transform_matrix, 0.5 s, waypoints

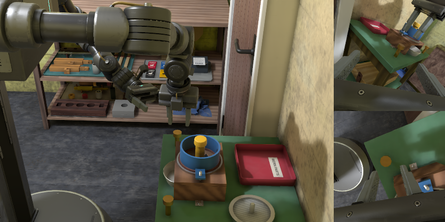R 520 -23 109, 3 16 -99, 99 -14 0, 43. L 444 145 61, 67 -74 -9, -71 -67 22, 110. Camera 525 -1077 793, -3 85 -52, 100 4 0
right matrix: 0.139 0.990 0.025 0.520 0.978 -0.141 0.156 -0.023 0.158 0.003 -0.987 0.109; gripper: 0.043
left matrix: 0.224 -0.712 0.665 0.444 0.080 -0.667 -0.741 0.145 0.971 0.219 -0.092 0.061; gripper: 0.110

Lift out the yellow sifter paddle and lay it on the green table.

right matrix: 0.564 0.783 0.262 0.537 0.710 -0.622 0.329 -0.084 0.421 0.000 -0.907 0.147; gripper: 0.046
left matrix: 0.223 -0.712 0.666 0.444 0.080 -0.667 -0.741 0.145 0.971 0.219 -0.092 0.061
